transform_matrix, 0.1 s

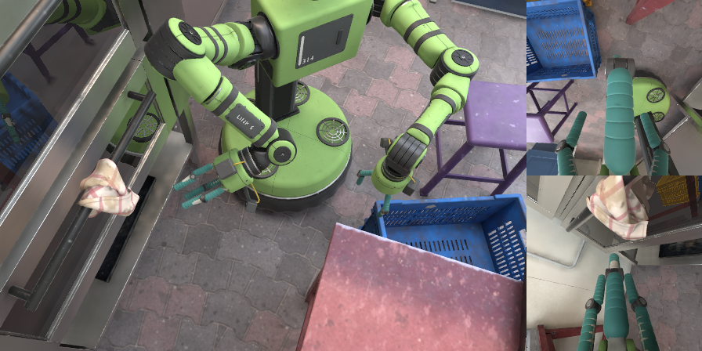R 370 -482 832, -8 -94 -32, -96 15 -22, 36. L 513 -28 668, 0 0 -100, 0 -100 0, 102. Camera 751 -488 1639, -39 20 -90, 44 90 1
right matrix: -0.257 -0.963 -0.078 0.370 -0.293 0.154 -0.944 -0.482 0.921 -0.219 -0.322 0.832; gripper: 0.036
left matrix: 1.000 0.001 0.000 0.513 0.001 -1.000 0.000 -0.028 0.000 0.000 -1.000 0.668; gripper: 0.102

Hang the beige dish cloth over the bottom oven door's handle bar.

done
